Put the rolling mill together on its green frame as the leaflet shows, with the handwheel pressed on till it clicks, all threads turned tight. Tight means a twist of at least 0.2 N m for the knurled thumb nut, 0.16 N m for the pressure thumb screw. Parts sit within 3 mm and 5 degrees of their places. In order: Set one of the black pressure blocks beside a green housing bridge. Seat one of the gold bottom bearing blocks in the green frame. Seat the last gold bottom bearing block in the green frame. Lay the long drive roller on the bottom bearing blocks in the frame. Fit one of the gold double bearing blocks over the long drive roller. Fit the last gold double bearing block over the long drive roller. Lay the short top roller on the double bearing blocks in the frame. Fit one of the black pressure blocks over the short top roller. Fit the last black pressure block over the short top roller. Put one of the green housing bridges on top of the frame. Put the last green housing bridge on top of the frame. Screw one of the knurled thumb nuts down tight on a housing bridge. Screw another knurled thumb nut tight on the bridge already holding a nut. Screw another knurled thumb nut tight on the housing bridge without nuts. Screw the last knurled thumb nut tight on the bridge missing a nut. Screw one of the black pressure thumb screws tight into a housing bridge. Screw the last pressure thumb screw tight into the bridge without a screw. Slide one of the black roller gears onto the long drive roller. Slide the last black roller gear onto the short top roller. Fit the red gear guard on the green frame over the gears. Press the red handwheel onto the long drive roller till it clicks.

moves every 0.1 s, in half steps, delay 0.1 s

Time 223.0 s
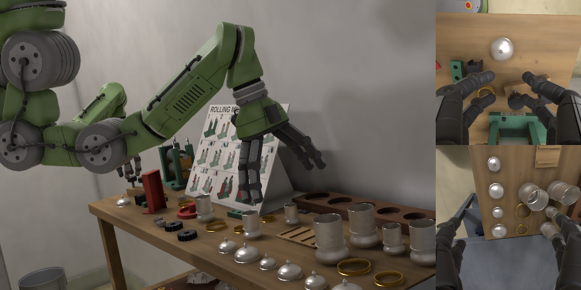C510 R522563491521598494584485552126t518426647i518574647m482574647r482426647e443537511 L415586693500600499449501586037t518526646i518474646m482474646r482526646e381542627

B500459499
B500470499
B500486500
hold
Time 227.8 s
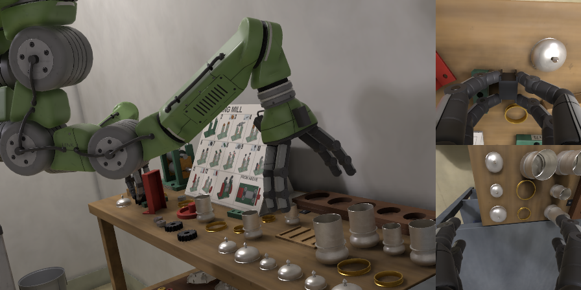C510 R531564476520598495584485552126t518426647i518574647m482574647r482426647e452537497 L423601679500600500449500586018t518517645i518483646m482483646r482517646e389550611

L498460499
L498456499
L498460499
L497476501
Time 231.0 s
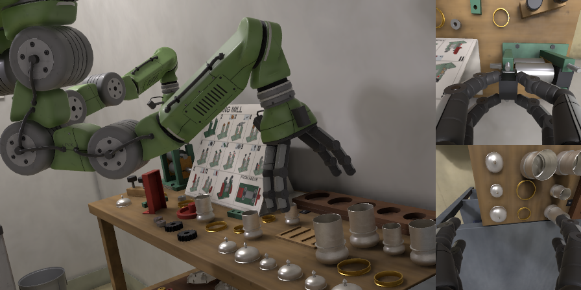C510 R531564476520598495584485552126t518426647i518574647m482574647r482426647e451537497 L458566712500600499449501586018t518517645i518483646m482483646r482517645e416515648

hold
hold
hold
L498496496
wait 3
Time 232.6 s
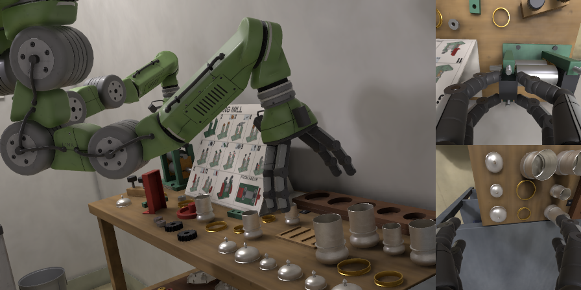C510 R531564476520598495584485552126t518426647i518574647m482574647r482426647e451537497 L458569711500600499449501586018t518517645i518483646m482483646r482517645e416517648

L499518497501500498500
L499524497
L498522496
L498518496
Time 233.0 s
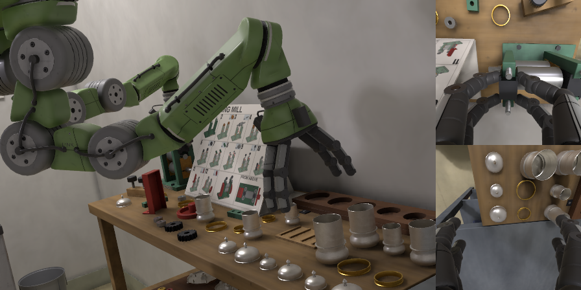C510 R531564476520598495584485552126t518426647i518574647m482574647r482426647e451537497 L459573711500600499450501586018t518517645i518483646m482483646r482517645e416519648

L498512499
L498504499
Lt500469482m500545468
hold
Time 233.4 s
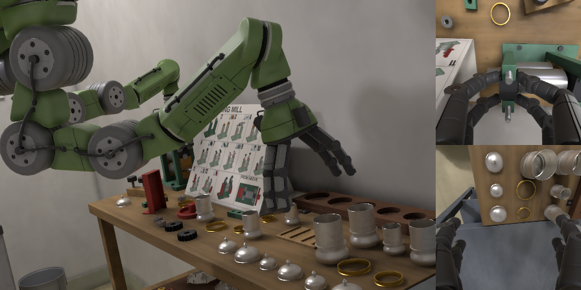C510 R531564476520598495584485552126t518426647i518574647m482574647r482426647e451537497 L459575711500600499449501586018t518517645i518483646m482483645r482517645e416521648

hold
L498500499t500483493i500527488m500526488r500474488
Lt500499500i500501500m500501500r500499500
Lt500501500i500499500m500499500r500501500
Lt500501500i500499500m500499500r500501500
Lt500501500i500499500m500499500r500501500
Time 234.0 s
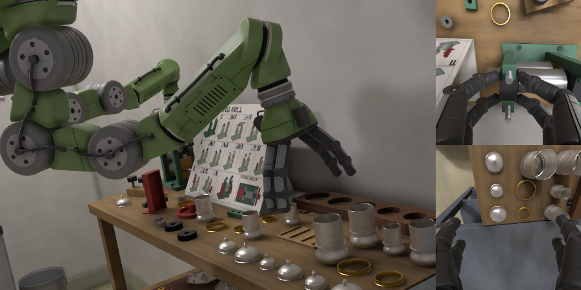C510 R531564476520598495584485552126t518426647i518574647m482574647r482426647e451537497 L459575711500600499449501586023t518519646i518480646m482481646r482519646e416521648

L498498499t500502500i500499500m500498500r500502500
L497480498t500504500i500497500m500497500r500503500
L497458498t500504499i500497499
L498440496t500502500i500497500m500498500r500503500
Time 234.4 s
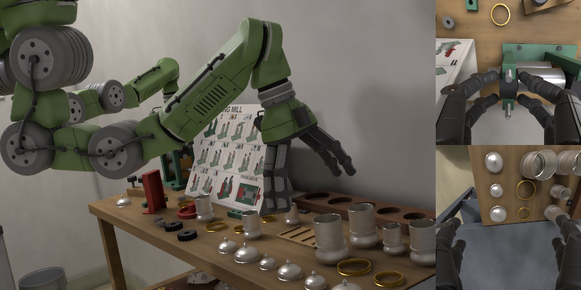C510 R531564477520598495584486552126t518426647i518574647m482574647r482426647e451537497 L458573711501600499450501586028t518522646i518478646m482478646r482522646e416520647

L497434491t500502500m500498500
L490444476t500502501i500498500m500498500r500502500
L485458458
L477468441i500499500r500501500
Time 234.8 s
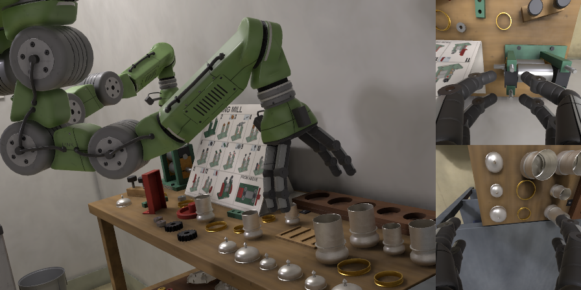C510 R531564476520598495584486552126t518426647i518574647m482574647r482426647e451537497 L457561708501600500449501586033t518525646i518476646m482476646r482524646e415514646

L472472430497498501500m500499500
L470484438
L469498457497500501500
L465522476499504502500
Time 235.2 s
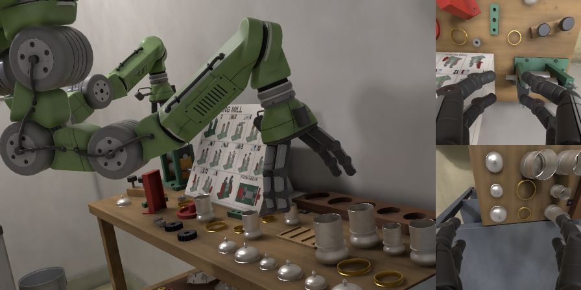C510 R531564476520598495584485552126t518426647i518574647m482574647r482426647e451537497 L452556696501600500449501586034t518525646i518475646m482475646r482525646e410515635

L463542487499506502500
L465560488499506502500
L470570487499506502500
L487574487
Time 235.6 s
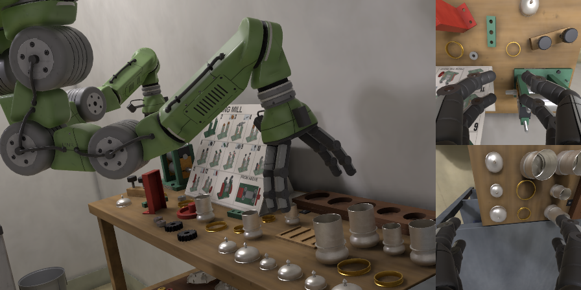C510 R531564477520598495584486552126t518426647i518574647m482574647r482426647e452537497 L445566693500600500452500588034t518525646i518475646m482475646r482525646e405522630

L503568485500504500500
L510552482
L505542479
L488542465
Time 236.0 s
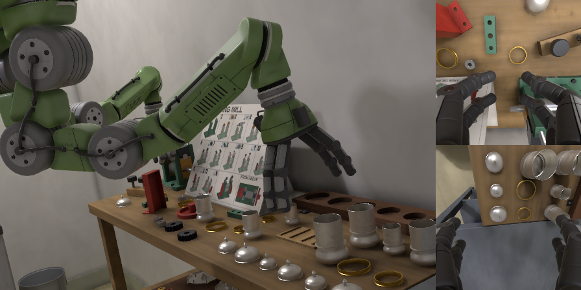C510 R531564476520598495584486552126t518426647i518574647m482574647r482426647e451537497 L445579690500600500454500589034t518525646i518475646m482475646r482525646e403531627

L469550450
L458554440
L455552438500498500500
L461542447
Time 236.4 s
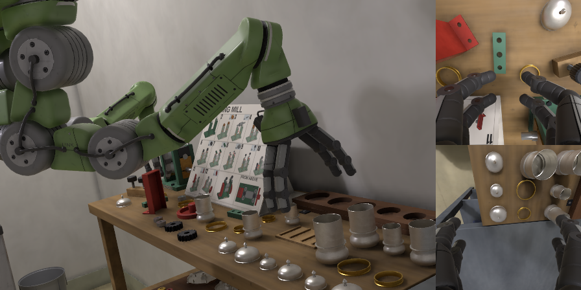C510 R531564476520598495584485552126t518426647i518574647m482574647r482426647e451537497 L439590679500600500454500589034t518525646i518475646m482475646r482525646e397540617

L473532462
L485518480
hold
hold
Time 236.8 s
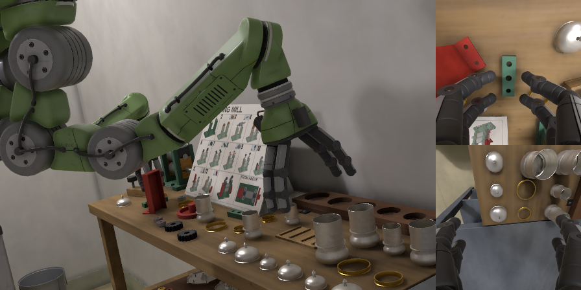C510 R531564476520598495584485552126t518426647i518574647m482574647r482426647e452537497 L434596672500600500453500589034t518525646i518475646m482475646r482525646e391545608

hold
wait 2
L497500501
hold
hold
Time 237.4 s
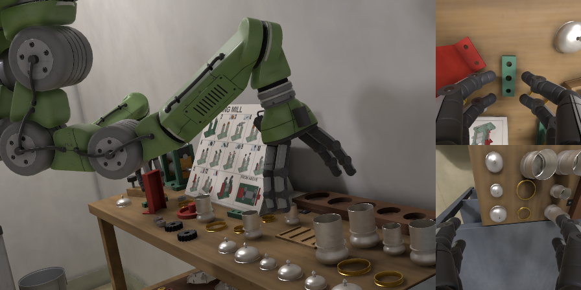C510 R531564476520598495584485552126t518426647i518574647m482574647r482426647e452537497 L434596672500600500453500589034t518525646i518475646m482475646r482525646e391545609

hold
L500516500
L500532500
L500538500
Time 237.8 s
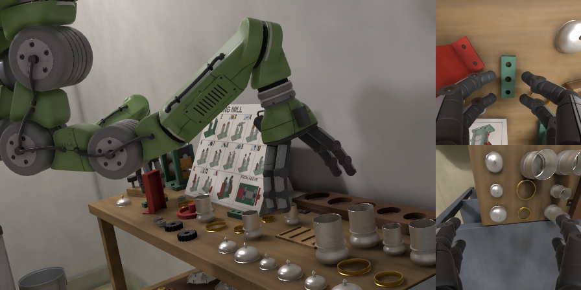C510 R531564476520598495584485552126t518426647i518574647m482574647r482426647e452537497 L434599672500600500454500589034t518525646i518475646m482475646r482525646e391545609

L500534500
L498528499
L498520499t500498500i500502500m500502500r500498500
L498510499t500496500i500504500m500504500r500496500
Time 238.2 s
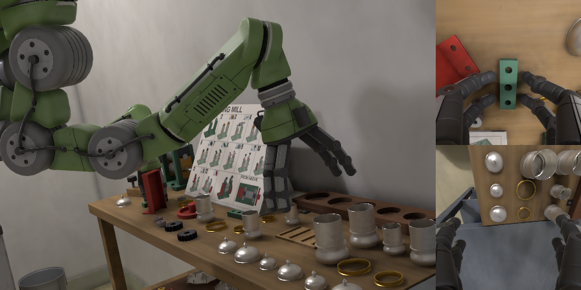C510 R531564476520598495584485552126t518426647i518574647m482574647r482426647e452537497 L434606672500600500453500589034t518525646i518475646m482475646r482525646e391548609

L498502499t500496500
Lt500496500i500504500m500504500r500496500
Lt500496500i500504500m500504500r500496500
Lt500496500i500504500m500504500r500496500
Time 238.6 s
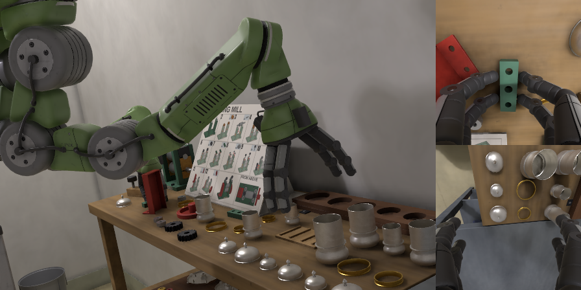C510 R531564476520598495584485552126t518426647i518574647m482574647r482426647e452537497 L434606672500600500454500589025t518520646i518479646m482479646r482521646e391549608

Lt500499500i500504500m500504500r500496500
Lt500501500i500499500m500504500r500496500
Lt500493498i500509497m500509497r500491497
Lt500479491i500528487m500528487r500472487
Lt500468482i500543473m500543472r500457472
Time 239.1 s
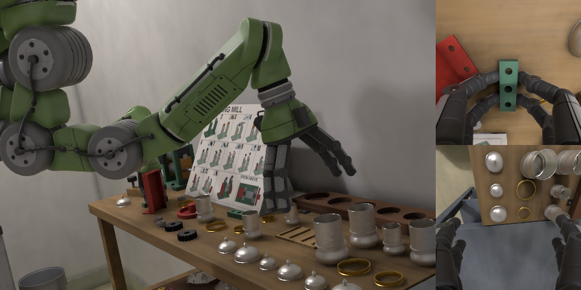C510 R531564476520598495584485552126t518426647i518574647m482574647r482426647e452537497 L434606672500600500453500589020t518518646i518482646m482482646r482518646e391549608

Lt500467480i500546469m500546468r500455468
L498498499i500545469
L497490501m500545469r500456470
L497480501
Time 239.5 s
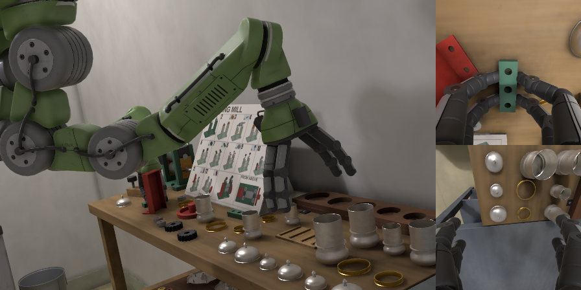C510 R531564476520598495584485552126t518426647i518574647m482574647r482426647e452537497 L434606672500600500454500589017t518516645i518483645m482483645r482516645e391549608

L500466500
Re500498500 L498458499e504500505
L498456499
L497460501
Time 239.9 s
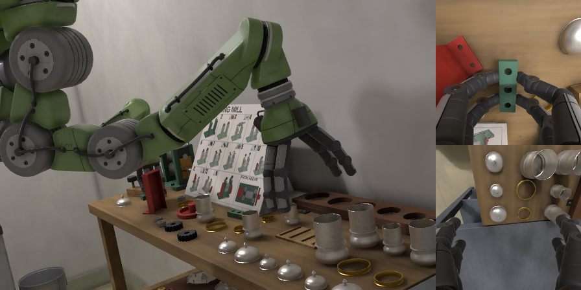C510 R531564476520598495584486552126t518426647i518574647m482574647r482426647e451537497 L434600672500600500453500588017t518516645i518483645m482483645r482516645e391548609

L499474502
hold
L498498499
hold
L499494502
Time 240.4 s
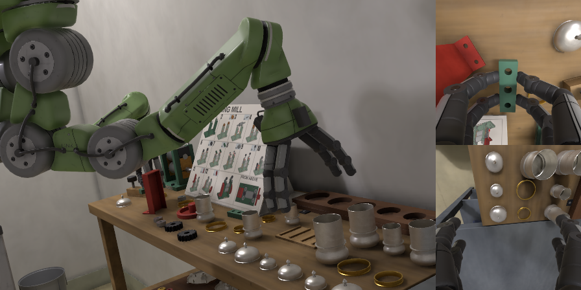C510 R531564476520598495584485552126t518426647i518574647m482574647r482426647e451537497 L434595672500600500453500589017t518516645i518483645m482483645r482516645e392546609

L499478512500498500500
L501458527
L501436544
L501424556
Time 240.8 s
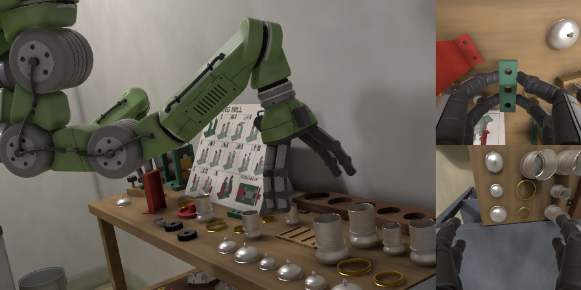C510 R531564476520598495584485552126t518426647i518574647m482574647r482426647e451537497 L434591675500600500453500588017t518516645i518483645m482483645r482516645e393544612

L501426556500498500500
L500440550
L496460545
L494474544
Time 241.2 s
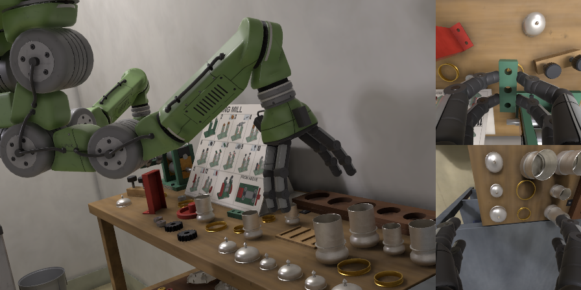C510 R531564477520598495584485552126t518426647i518574647m482574647r482426647e451537497 L435577687500600499452501588017t518516645i518483645m482483645r482516645e397533623

L496466553500498500500
L497448561501496498500
L498430557
L500424546503498499500
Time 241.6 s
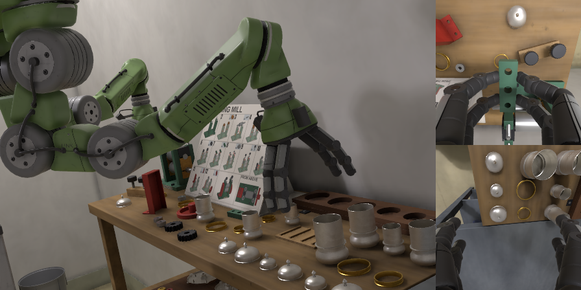C510 R531564476520598495584485552126t518426647i518574647m482574647r482426647e451537497 L434569699500600499451501587017t518516645i518483645m482483645r482516645e400526633

L506436531502498501500
L514458519
L538480516
L562496516
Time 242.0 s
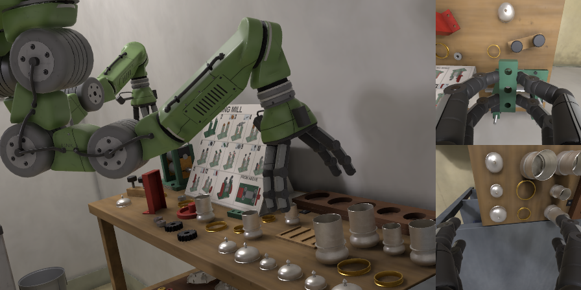C510 R531564477520598495584485552126t518426647i518574647m482574647r482426647e451537497 L436557707500600499450501586017t518516645i518483645m482483645r482516645e403515641

L582510517
L588518516
L574520512
L552516506
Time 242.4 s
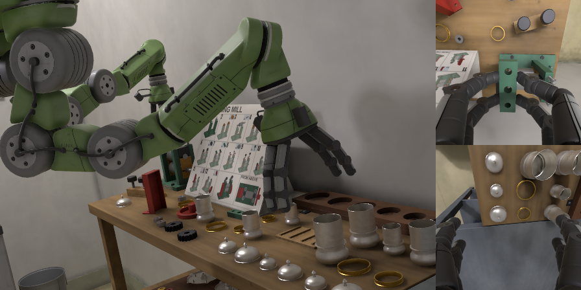C510 R531564477520598495584485552126t518426647i518574647m482574647r482426647e451537497 L452558711499600498450501586017t518516645i518483645m482483645r482516645e413511647

L523518501
L506522499
L499516497
L498504496501500498500
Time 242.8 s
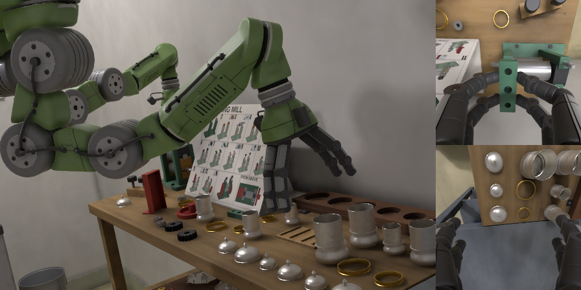C510 R531564476520598495584485552126t518426647i518574647m482574647r482426647e451537497 L459563712499600499450501586017t518516645i518483645m482483645r482516645e417512649

hold
L498498499
hold
hold
hold
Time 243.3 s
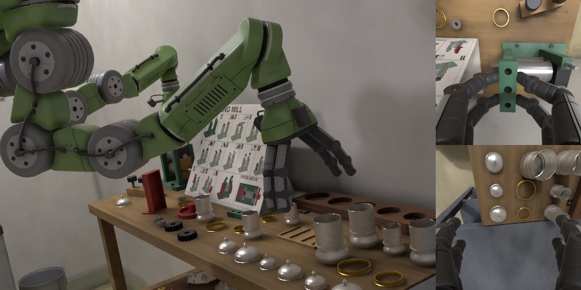C510 R531564476520598495584485552126t518426647i518574647m482574647r482426647e451537497 L459564712500600499450501586017t518516645i518483645m482483645r482516645e417513648

hold
L498496496
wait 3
L498502496
L499506494
L499510494
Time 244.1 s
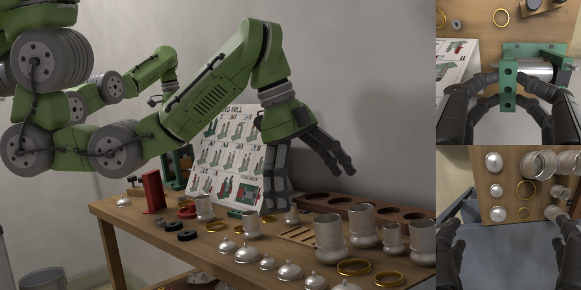C510 R531564476520598495584485552126t518426647i518574647m482574647r482426647e451537497 L459565712500600499450501586017t518516645i518483645m482483645r482516645e417514648

L499510497
hold
hold
hold
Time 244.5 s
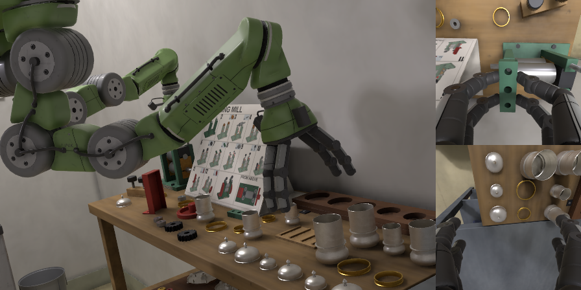C510 R531564477520598495584485552126t518426647i518574647m482574647r482426647e451537497 L459567712500600499450501586017t518516645i518483645m482483645r482516645e417515648

hold
L497508498
L497518498
L497520498i500546468r500457471
L498514499
hold
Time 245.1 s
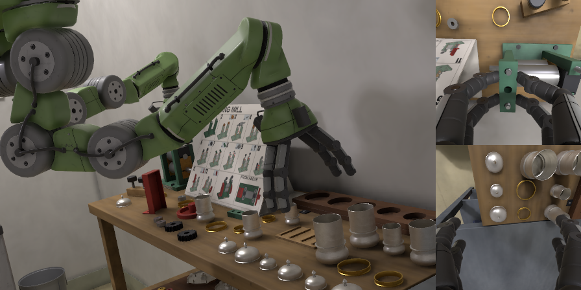C510 R531564476520598495584485552126t518426647i518574647m482574647r482426647e451537497 L459570712500600499450501586017t518516645i518483645m482483645r482516645e416517648

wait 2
L497500498t500483493i500526488m500526488r500475489
Lt500499500i500501500m500501500r500499500
Lt500501500i500499500m500499500r500501500
Lt500501500i500499500m500499500r500501500
Lt500501500i500499500m500499500r500501500
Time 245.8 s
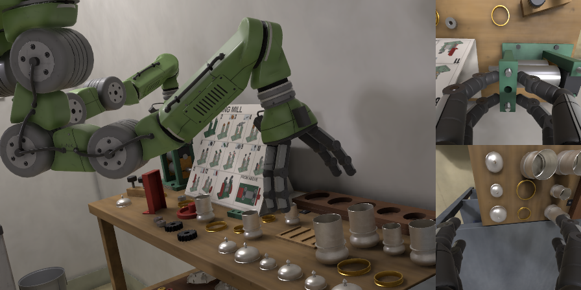C510 R531564476520598495584485552126t518426647i518574647m482574647r482426647e451537497 L459571712500600499450501586021t518518646i518481646m482481646r482518646e416518648

L498496499t500502500i500498500m500498500r500502500
L499478497t500503499i500497499m500497499r500503499
L499458494t500501499i500499499m500499499r500501499
L502452487501500498500t500507500i500494500m500493500r500507500
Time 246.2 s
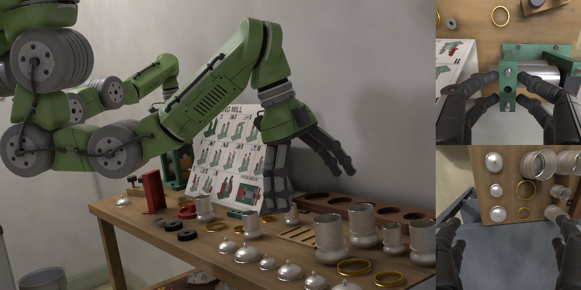C510 R531564477520598495584485552126t518426647i518574647m482574647r482426647e451537497 L458570712500600499450501586025t518520646i518479646m482479646r482520646e416517648

L506458473501498496500t500513501i500488501m500488501r500513501
L517472451504498491500t500518501i500483501m500483501r500518501
L526486430506498487500t500519501i500481501m500481501r500520501
L531494412506498485500t500519500i500481500m500481500r500520500
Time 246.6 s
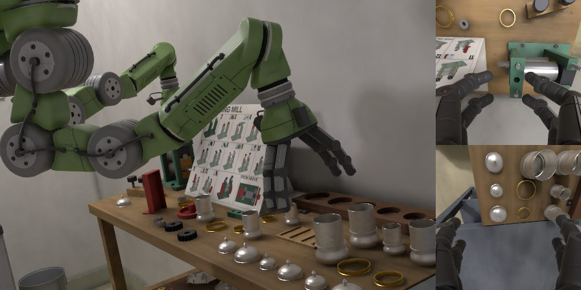C510 R531564477520598495584486552126t518426647i518574647m482574647r482426647e451537497 L461561706504600501449501586049t518533646i518468646m482468646r482532646e415515643

L534496400506498485500t500513500i500486500m500486500r500514500
L535502398505498486500
L535512398501500488500
L533528402497500493500
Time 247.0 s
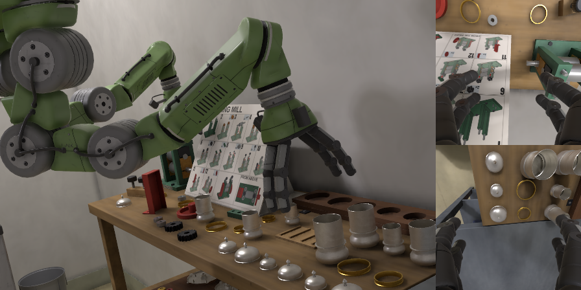C510 R531564476520598495584486552126t518426647i518574647m482574647r482426647e451537497 L468561686515599507447502585086t518551646i518449647m482449647r482551647e411524627

L531540405494500498500
L529548411491502503500e500526461
L529550411488504507500e504522466
L528550410490504508500e507516468
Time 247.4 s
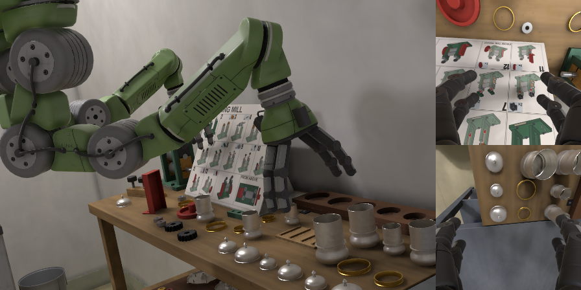C510 R531564476520598495584485552126t518426647i518574647m482574647r482426647e451537497 L475568666517598505448505585088t518552646i518448647m482449647r482552647e409530615

L528548410490502508500e509512470
L527546407489502509500e514508473
L527542407488502511500e520506477
L530540407488504514500
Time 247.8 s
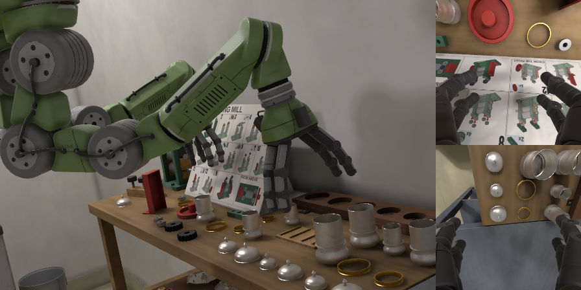C510 R531564476520598495584485552126t518426647i518574647m482574647r482426647e451537497 L481579646510599497449508586088t518552646i518448647m482449647r482552647e411533608

L530536407490504515500
L531528405490504518500
L530522402489504519500
L531512400490504522500e561476481
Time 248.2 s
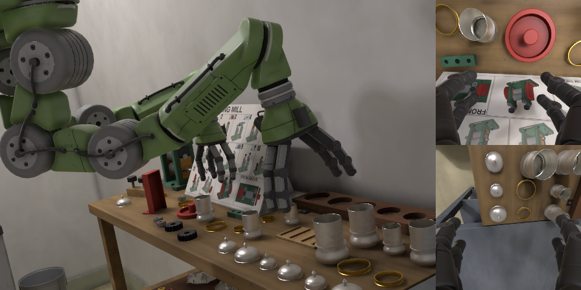C510 R531564476520598495584485552126t518426647i518574647m482574647r482426647e451537497 L488587626498599490450508586088t518552646i518448647m482449647r482552647e418532604

L530504402489506527500e571480481
Re503500499 L529492415492506526500e576478481
Re503498499 L523486431495504525500e570474482
Re502496501 L513496453496504519500e554484488
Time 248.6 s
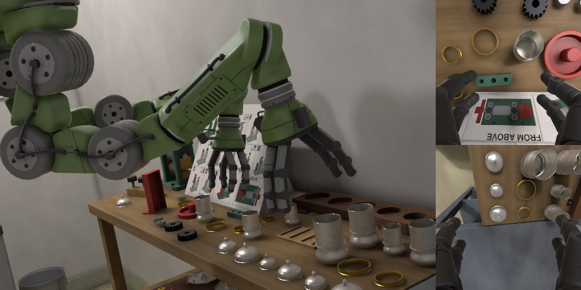C510 R531564476520598495584485552126t518426647i518574647m482574647r482426647e451537497 L494588605478596484452504588088t518552646i518448647m482448647r482552647e432528599

Re500496500 L502516472495504514500e536502493
L493534488496502509500e520516499
Re503500499 L492540497497500505500e511524502
L494526501
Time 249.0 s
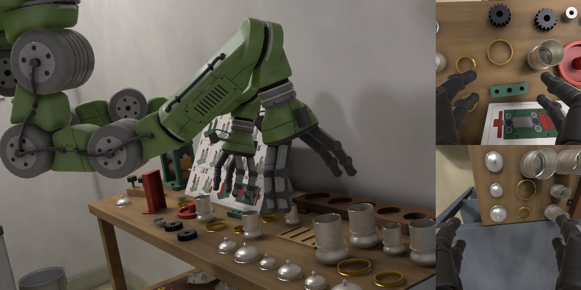C510 R531564476520598495584485552126t518426647i518574647m482574647r482426647e451537497 L496591597466592483454500589088t518552646i518448647m482448647r482552647e440527597

hold
hold
hold
hold
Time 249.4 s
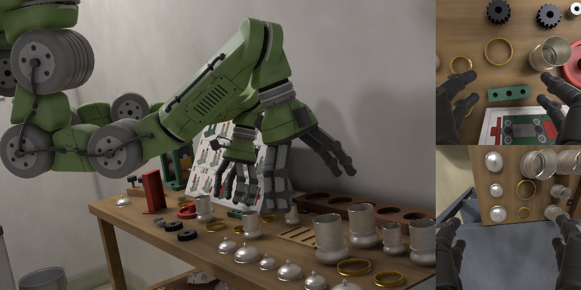C510 R531564476520598495584486552126t518426647i518574647m482574647r482426647e451537497 L495595597465592482454500589088t518552646i518448647m482448647r482552647e441529597

hold
L496500502
L497500505
hold
hold
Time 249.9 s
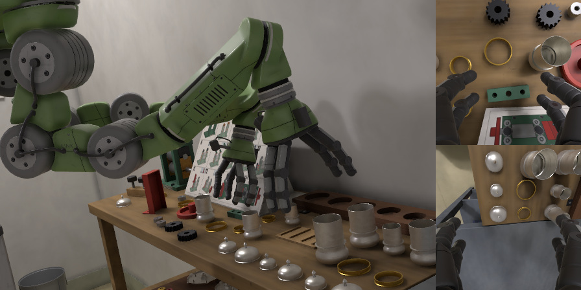C510 R531564476520598495584485552126t518426647i518574647m482574647r482426647e451537497 L495595598465592482454500589088t518552646i518448647m482448647r482552647e441529598

hold
L496514499
L496530499
L496536499
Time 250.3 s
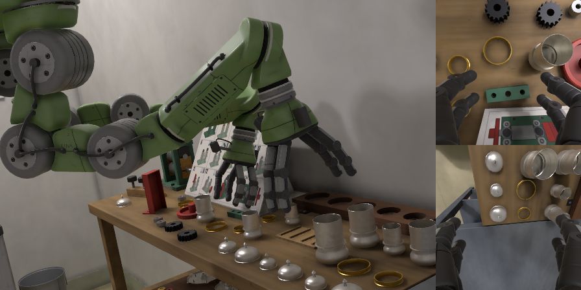C510 R531564476520598495584485552126t518426647i518574647m482574647r482426647e451537497 L495597598465592482454500589088t518552646i518448647m482448647r482552647e441530598

L496532499
L496526502
L497518501t500495500i500503500m500503500r500497500
L497508501t500493500i500505500m500505500r500495500
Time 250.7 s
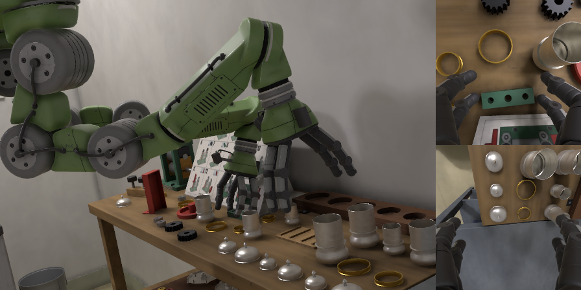C510 R531564476520598495584485552126t518426647i518574647m482574647r482426647e451537497 L495604598465592482454500589087t518552646i518448647m482449647r482552647e441534598

Lr500495500
Lt500498500i500504500m500505500r500495500
Lm500503500
Li500505500m500506500r500494500
L496500499t500491500i500518499m500519499r500481499
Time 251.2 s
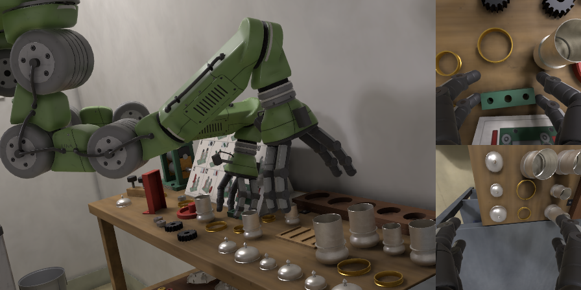C510 R531564476520598495584485552126t518426647i518574647m482574647r482426647e451537497 L495604598465592482454500589076t518546647i518454647m482452646r482548646e441535598

L496500492t500482498i500529495m500531495r500469495
L494500484t500501500i500495500m500501500r500499500
L493500478i500485501
L493500478t500511501r500498501
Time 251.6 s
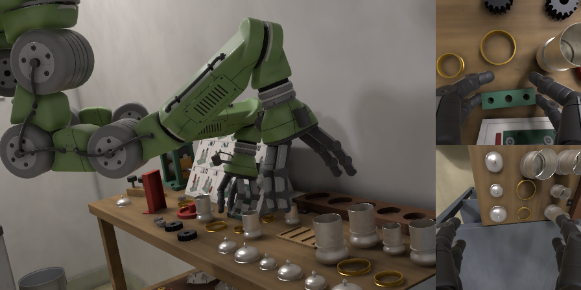C510 R531564476520598495584485552126t518426647i518574647m482574647r482426647e451537497 L495604596466592482454500589055t518538646i518467646m482454646r482547646e440535597

L493500478
L495500479r500495500
L495502487m500501500r500494500
Lr500493500
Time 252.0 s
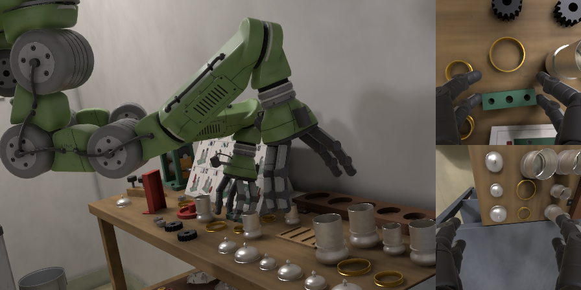C510 R531564476520598495584485552126t518426647i518574647m482574647r482426647e451537497 L494604591466592482454500589074t518545647i518455646m482454646r482548646e439535595

hold
Lm500502501r500493501
Lt500503500i500496500m500498501r500496501
Lt500507500i500493500m500494501r500500501
Lm500493500
Lm500493500r500501500
